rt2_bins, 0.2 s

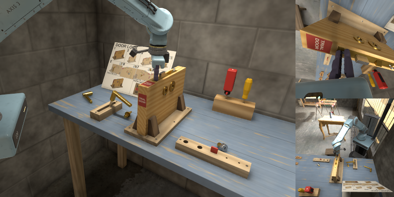R 675 -15 238, 1 0 -100, 36 93 1, 7. Base. Camera 353 -684 486, 36 83 -42, 92 -38 5

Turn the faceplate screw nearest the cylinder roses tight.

0 129 127 128 128 128 49 255 128 128 128
